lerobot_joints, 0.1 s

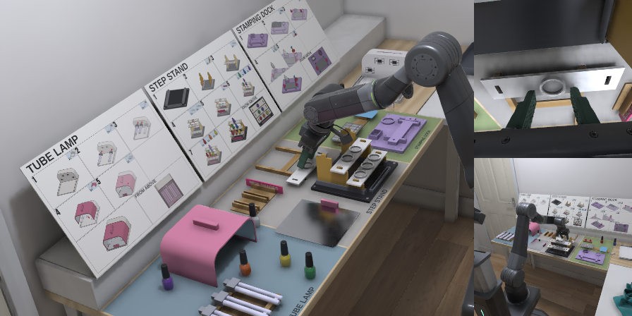R joints 11 38 75 2 43 -5, 664 -174 38, 40 -5 -92, 12 99 0, 47. Torso joints 283. Base. Camera -8 1401 1063, 43 -75 -50, -89 -43 -12
{"j1.pos": 10.6, "j2.pos": 37.8, "j3.pos": 75.3, "j4.pos": 2.2, "j5.pos": 43.3, "j6.pos": -4.9, "grip.pos": 43, "t1.pos": 282.9, "forward.pos": 0.0, "left.pos": 0.0, "turn_left.pos": 0.0}

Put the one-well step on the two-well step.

{"j1.pos": 10.7, "j2.pos": 38.1, "j3.pos": 75.7, "j4.pos": 2.3, "j5.pos": 42.5, "j6.pos": -5.0, "grip.pos": 43, "t1.pos": 282.9, "forward.pos": 0.0, "left.pos": 0.2, "turn_left.pos": 0.0}
